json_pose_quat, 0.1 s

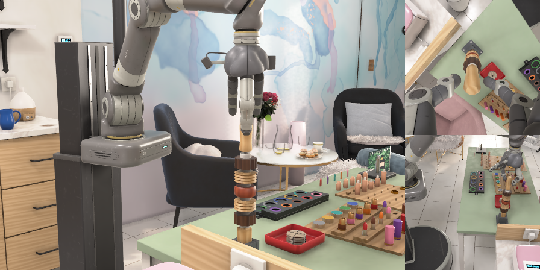R 625 -292 345, 0 0 -100, -40 92 0, 42, tips 0 -34 176, 30 124 157, 0 31 178, -30 125 157. Base. Camera 1032 -1301 501, -45 88 -17, 89 46 0
{"arm": {"position": [0.625, -0.292, 0.345], "rotation": [0.002, -0.205, 0.979, 0.001], "gripper": 0.042, "thumb": [0.000, -0.034, 0.176], "index": [0.030, 0.124, 0.157], "middle": [0.000, 0.031, 0.178], "ring": [-0.030, 0.125, 0.157]}, "base": [0.000, 0.000, 0.000]}

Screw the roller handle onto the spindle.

{"arm": {"position": [0.625, -0.291, 0.345], "rotation": [0.002, -0.205, 0.979, 0.002], "index": [0.030, 0.124, 0.158], "ring": [-0.030, 0.124, 0.157]}}
